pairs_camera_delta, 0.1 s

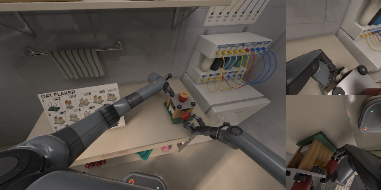R 279 140 616, -61 -70 37, -37 67 65, 48, tips 16 14 124, 26 77 125, 6 79 125, -14 43 56. L 222 -10 751, 65 72 25, -11 42 -90, 0, tips 16 -39 118, 24 -48 124, 6 -49 123, -13 -42 58. Base. Camera 649, 0 -68 -73

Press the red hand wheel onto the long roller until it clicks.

R: position x=+0 y=+1 z=-2 rotation rx=+0.0 ry=+0.1 rz=+0.0 grip=-15 thumb thumb_x=+6 thumb_y=+45 thumb_z=-16 index index_x=-2 index_y=-24 index_z=-6 middle middle_x=+0 middle_y=-22 middle_z=-6 ring ring_x=+0 ring_y=+0 ring_z=+0 | L: position x=+0 y=+0 z=+0 rotation rx=+0.0 ry=+0.0 rz=+0.0 thumb thumb_x=+5 thumb_y=-29 thumb_z=-16 index index_x=-1 index_y=+16 index_z=-10 middle middle_x=+0 middle_y=+16 middle_z=-11 ring ring_x=+0 ring_y=+0 ring_z=+0 | base forward=+0 left=+0 turn_left=+0.0
